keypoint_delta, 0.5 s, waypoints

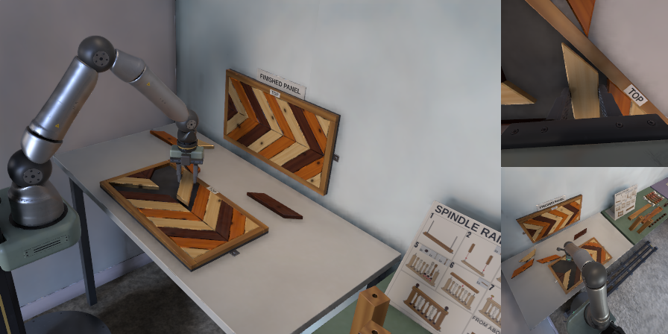R -169 848 1411, 0 100 0, 100 0 -2, 43. Base. Camera 888, 3 49 87, 100 -6 0

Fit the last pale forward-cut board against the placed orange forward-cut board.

R501521499510501502490501499 B500500500
